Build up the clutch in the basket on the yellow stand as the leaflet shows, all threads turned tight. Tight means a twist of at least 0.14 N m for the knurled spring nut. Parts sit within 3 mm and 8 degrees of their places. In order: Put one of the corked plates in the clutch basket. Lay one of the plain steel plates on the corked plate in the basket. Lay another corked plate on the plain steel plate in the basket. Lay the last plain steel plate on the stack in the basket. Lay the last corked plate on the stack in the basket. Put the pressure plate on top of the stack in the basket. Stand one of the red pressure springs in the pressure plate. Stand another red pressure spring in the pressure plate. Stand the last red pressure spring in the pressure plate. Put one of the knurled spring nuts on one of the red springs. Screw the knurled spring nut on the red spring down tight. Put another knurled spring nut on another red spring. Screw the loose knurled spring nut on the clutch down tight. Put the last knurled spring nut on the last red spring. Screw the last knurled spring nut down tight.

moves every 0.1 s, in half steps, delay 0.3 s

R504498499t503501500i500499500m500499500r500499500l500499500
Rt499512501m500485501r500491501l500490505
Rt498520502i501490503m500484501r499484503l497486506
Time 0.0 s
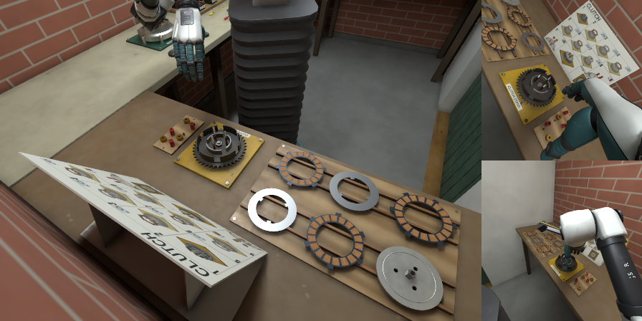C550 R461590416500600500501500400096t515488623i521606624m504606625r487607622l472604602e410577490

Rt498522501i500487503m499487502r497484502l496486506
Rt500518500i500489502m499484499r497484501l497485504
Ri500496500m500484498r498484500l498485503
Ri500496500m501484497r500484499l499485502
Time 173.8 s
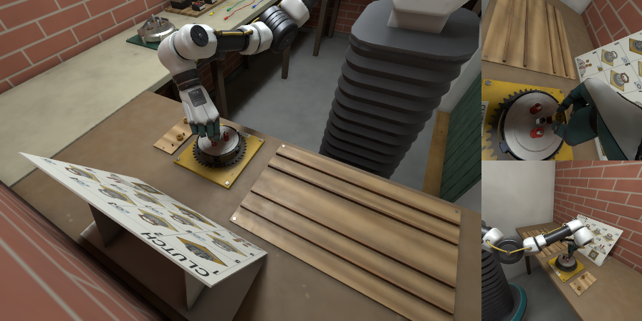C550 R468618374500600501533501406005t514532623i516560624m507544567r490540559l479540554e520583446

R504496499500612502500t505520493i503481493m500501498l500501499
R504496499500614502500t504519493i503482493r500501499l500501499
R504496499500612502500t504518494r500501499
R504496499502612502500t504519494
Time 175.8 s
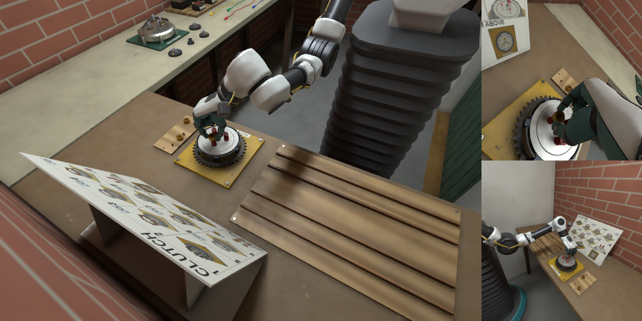C550 R469618374500600500403500523010t515531623i517565625m507545562r490542556l478541551e546593426

R502496502498390500500
R502496500498390500500
R504496499498390500500t500498500i499500500m500499505r500498503l501498502
R504496499500388500500i498500500m500499506r500497503l501497503
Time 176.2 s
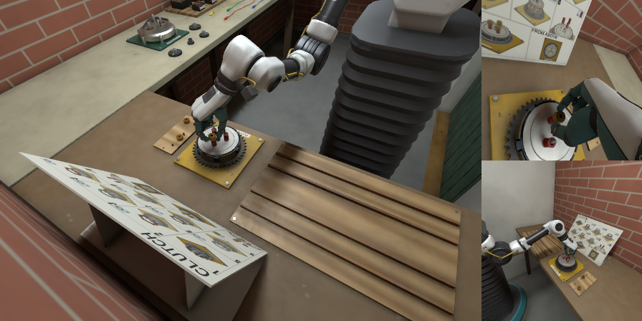C550 R468618374500600501412501452010t515530624i518565625m507545562r490542556l478541551e540597442

R502496502500388498500t500498501i498501500m500500506r500499506l500499505
R500496502500388498500m499500506r500500504l500500504
R500494500500390498500i499501500m499499505r500500503l500499503
R502494500500394498500r500500502l500500502
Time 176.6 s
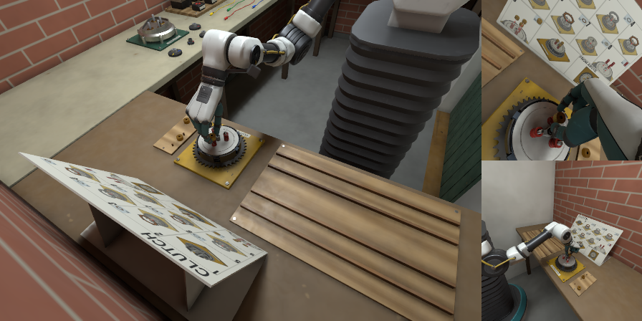C550 R469618374499600501469501405012t515528624i516565625m507544567r490540559l479539553e527591451

R502494500498408498500m500500502r500500502l500500502
R504496499498424498500r500500502l501500502
R502496502500434500500r500500502
R505494503500448500500m500500501r500500502l500500501
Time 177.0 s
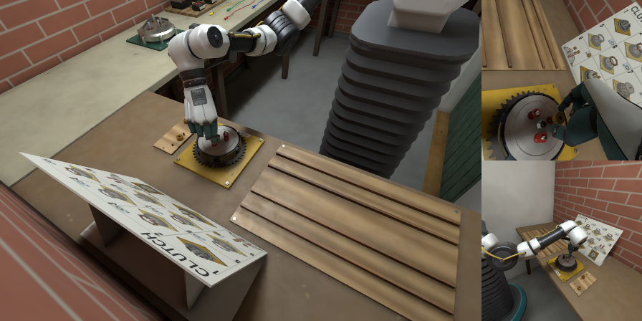C550 R468618374500600501541501409013t515527625i515567625m506543573r490540563l478539557e517578440

R506494501500470500500
hold
hold
hold
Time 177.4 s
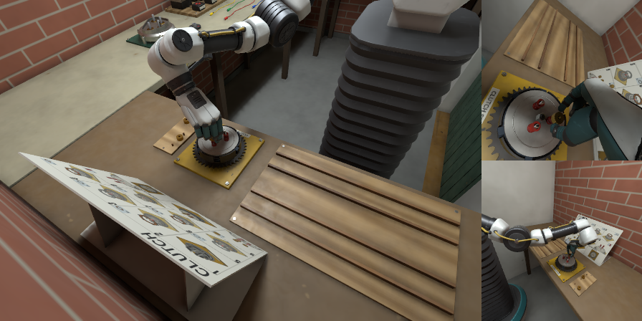C550 R468618374501600500574499433013t515527625i515567625m506543574r490540565l479539559e515567429

Rt500506500i500496500
hold
Rt500502500i500495500
Rt500504498i500498499
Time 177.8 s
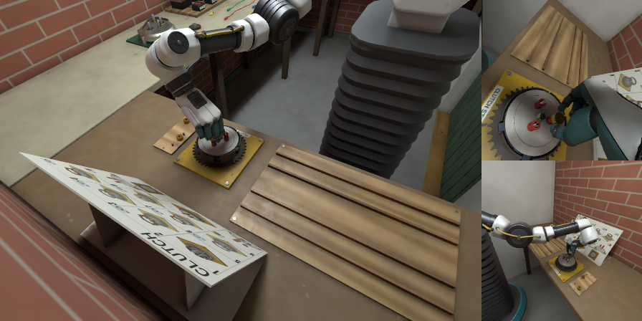C550 R468618374500600500575500434013t515527625i515567625m506543574r490540566l478539559e515566428

Rt501511496i501492497m500500498r500500498l501501498
Rt501517495i502488496m500500497r500500497
R504494501500510500500t502522493i503483494m500500497l501501497
R504494501500534502500t503532486i505474487m500500497r500500497
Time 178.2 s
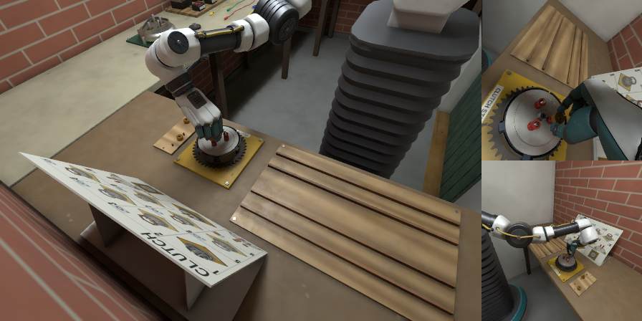C550 R468618374500600500575500434007t515530624i516561624m506543574r490540565l478539559e515566428

R504496501500554502500t503533486i505473487m500500497r500500497l500500498
R506494501500564500500t504531487i505474488m500500497l500500498
R504494499498578500500t506530488i504475489m500500497r500500497l500500498
R504494499498594500500t507527489i503479491m500500497l500501498
